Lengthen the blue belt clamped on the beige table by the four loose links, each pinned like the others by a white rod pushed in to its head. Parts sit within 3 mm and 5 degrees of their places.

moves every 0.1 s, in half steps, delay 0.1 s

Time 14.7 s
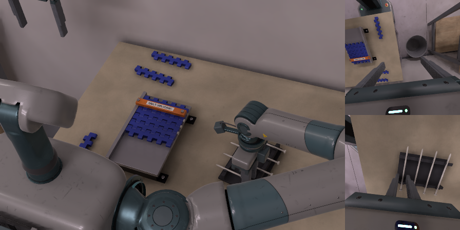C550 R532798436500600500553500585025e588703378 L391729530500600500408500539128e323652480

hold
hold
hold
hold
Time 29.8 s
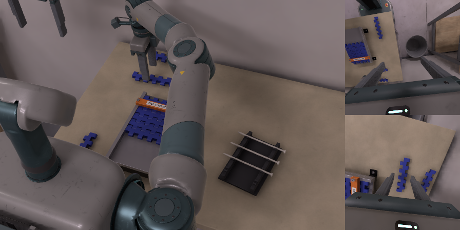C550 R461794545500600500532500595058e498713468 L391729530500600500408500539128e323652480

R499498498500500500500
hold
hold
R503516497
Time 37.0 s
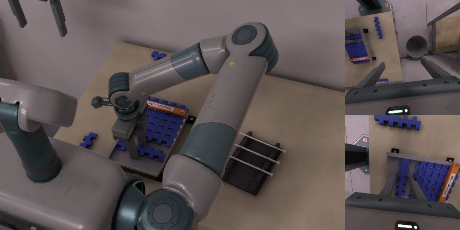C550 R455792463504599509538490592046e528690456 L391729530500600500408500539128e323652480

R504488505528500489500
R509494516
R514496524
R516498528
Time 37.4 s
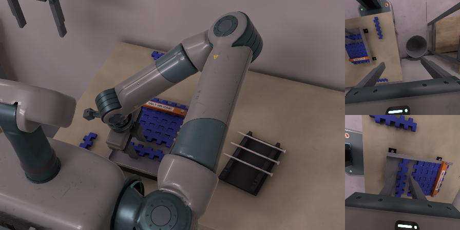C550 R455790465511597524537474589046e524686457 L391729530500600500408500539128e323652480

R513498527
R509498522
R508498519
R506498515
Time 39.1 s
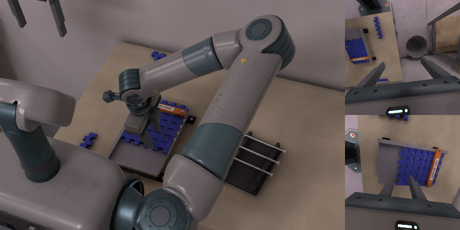C550 R473783465506599514541485590026e549682440 L391730530500600500408500539128e323652480

R652506455491508504500e631518371
R652506455491510504500e622520360
R654506455490510502500e611524354
R654504455490510502500e595526351
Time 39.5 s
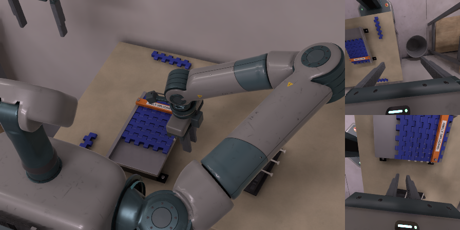C550 R499784457503600508546492588025e571685415 L391729530500600500408500539128e322652480

R654506455493508503500e581530348
R652510455493510503500
R643514459493508503500
R609526466492508501500
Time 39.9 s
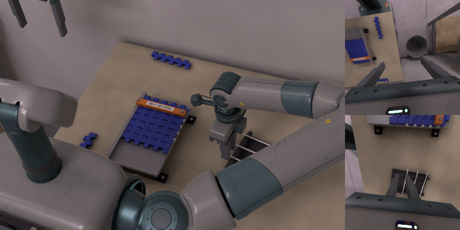C550 R529786449500600502552498586025e584691388 L391729530500600500408500539128e323652480

R571532478
R534526488
hold
R502502499
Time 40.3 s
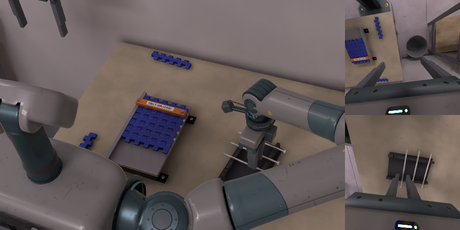C550 R538790446500600500553500585025e587696381 L391729530500600500408500539128e323652480

hold
R497498499500500500500
R499498498
hold
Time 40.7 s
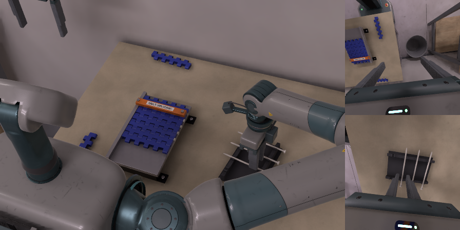C550 R538790446500600500553500585025e586696381 L391729530500600500408500539128e323652480

R499502498
R498514496
R498528496e504530505
R498534496e506536504
R499532498e503530507
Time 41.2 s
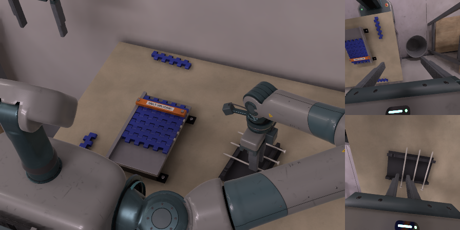C550 R538794446500600500553500585025e587699382 L391729530500600500408500539128e323652480

R499524498
R499516498
hold
hold
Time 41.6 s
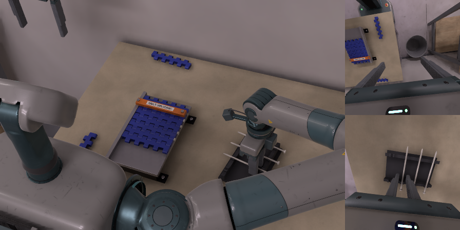C550 R538798446500600500553500585025e587702382 L391729530500600500408500539128e323652480

hold
R499500498500500500476
hold
hold
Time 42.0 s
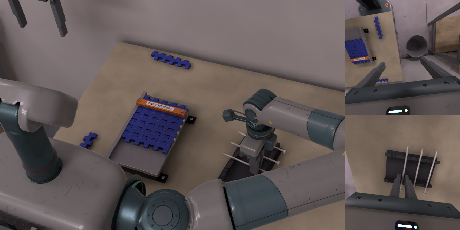C550 R538798446500600500553500585004e587702382 L391729530500600500408500539128e323652480

R499498498
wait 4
R496498502
hold
hold
hold
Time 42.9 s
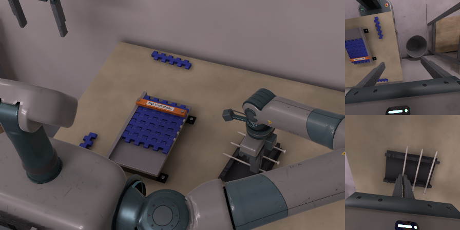C550 R538798446500600500553500585004e587702383 L391729530500600500408500539128e323652480

hold
R495476498
R483458500500498500500
R438456512500490500500
R388472522500482500500e465468605
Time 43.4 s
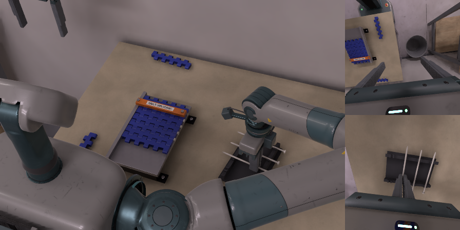C550 R537794446500600500553500585004e586699384 L391729530500600500408500539128e323652480

R350492530500476500500
R341502534500476500500
R366504531
R401504523501490502500
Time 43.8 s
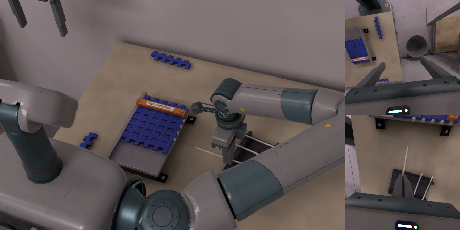C550 R510793453501600499540500592004e577696410 L391730531500600500408500539128e323652480

R446500511e468500554
R477500503e484496524
Re494498507
hold
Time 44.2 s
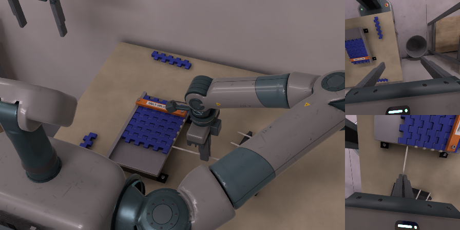C550 R503793455500600500539500592004e573695417 L391729530500600500408500539128e323652480

hold
hold
hold
hold
R502498499
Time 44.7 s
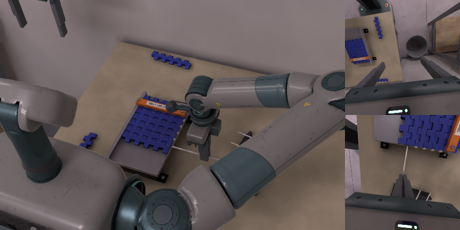C550 R503793455500600500539500592004e573695417 L391729530500600500408500539128e323652480

hold
hold
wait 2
R497498499
R494498500
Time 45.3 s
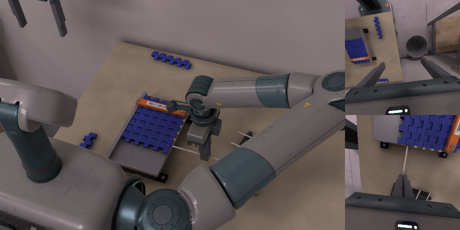C550 R503793455500600500539500592004e573695417 L391729530500600500408500539128e323652480

R492498501
R490500502
R490500502
R488498503
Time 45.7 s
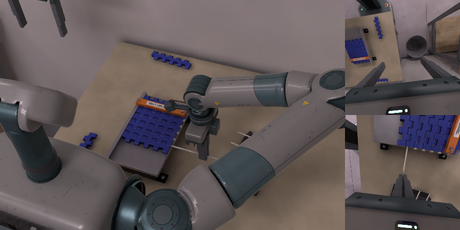C550 R502793456500600500539500592004e572695418 L391729530500600500408500539128e323652480

hold
hold
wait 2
R492500501
R482500503
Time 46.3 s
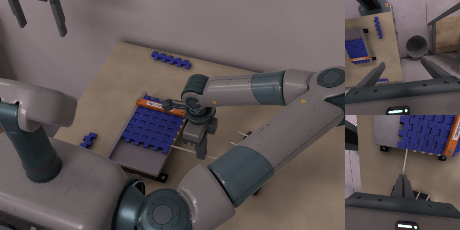C550 R501793456500600500539500592004e571695420 L391729530500600500408500539128e323652480

R475500508
R471498509
R466498512
R460498514
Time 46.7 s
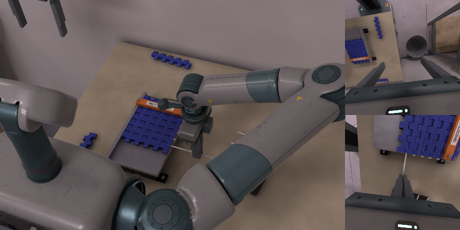C550 R497793458500600500539500592004e568696425 L391729530500600500408500539128e323652480

R453498517e462496545
R449498518
R447498519
R452498515
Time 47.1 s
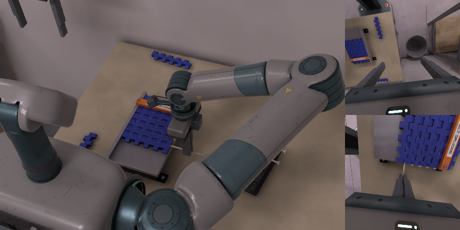C550 R489793461500600500539500592004e561695433 L391729530500600500408500539128e323652480

R468498511
R483498505500500500520
hold
hold
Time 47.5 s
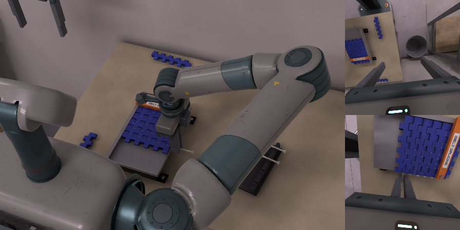C550 R483793463501600499539500592024e557695437 L391729530500600500408500539128e323652480

hold
R503500497
R518498491
R536498481
R567496468e559496437
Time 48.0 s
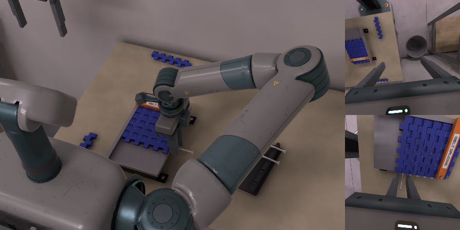C550 R484793463501600499539500592024e559695434 L391729530500600500408500539128e323652480

R589494459501500502500e569496416
R588494462
R569494468
R537498481
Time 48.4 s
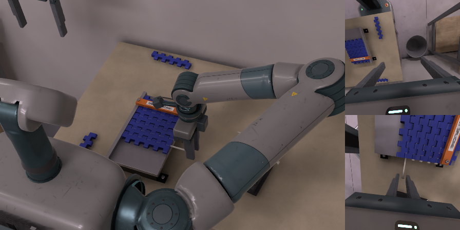C550 R498792457499600500539500592024e570695420 L391729530500600500408500539128e323652480

R516498491
hold
R502498499499500498476
hold
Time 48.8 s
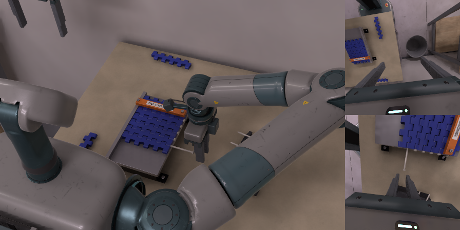C550 R501792456500600500538500592024e572695418 L391729530500600500408500539128e323652480

R501500497
hold
R497500499
R486498503
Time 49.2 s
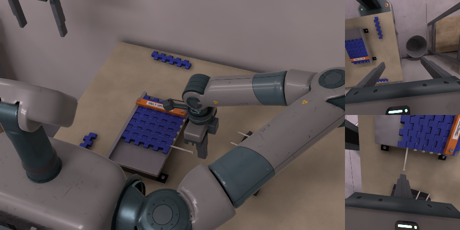C550 R501792455500600500538500592000e572695419 L391729530500600500408500539128e323652480

R471498509
R457498515
R447498519
R439498520e454498557
